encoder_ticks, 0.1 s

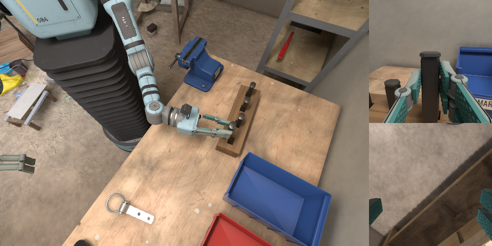R joints 69 0 46 0 -115 0, 553 -212 106, 0 0 -100, 0 100 0, 120. L joints 39 7 61 -77 -59 -104, 594 468 139, 47 88 -2, 88 -47 -2, 24. Torso joints 351. Camera 793 313 662, -43 6 -90, 23 97 -5
2837,2048,2569,2048,738,2048,120,2493,2127,2738,1168,1375,869,24,351

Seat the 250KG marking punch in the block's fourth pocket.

2835,2049,2572,2049,737,2047,120,2441,2180,2746,1125,1507,976,17,351
